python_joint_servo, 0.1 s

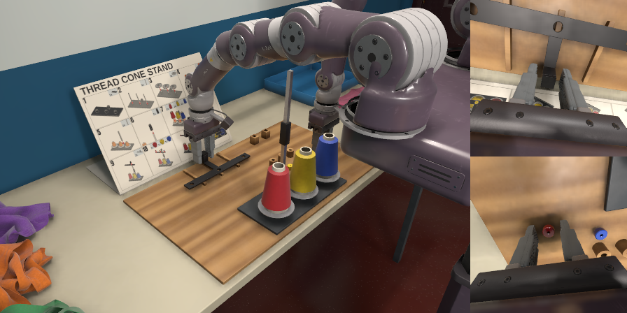R joints -1 50 50 74 0 5 0, 392 -184 30, -1 0 -100, -2 100 0, 36. L joints -8 94 2 36 0 48 8, 593 118 40, -1 0 -100, -1 100 0, 36. Torso joints 861. Base. Camera -178 746 656, 61 -59 -53, -70 -71 0
right.servo_j([-0.016, 0.881, 0.877, 1.293, -0.007, 0.095, 0.008])
right.gripper.move(0.036)
left.servo_j([-0.132, 1.639, 0.043, 0.625, 0.002, 0.838, 0.141])
left.gripper.move(0.036)
torso.move(0.861)
base.move(0.000, 0.000, 0.000)

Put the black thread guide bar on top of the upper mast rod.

left.gripper.move(0.000)
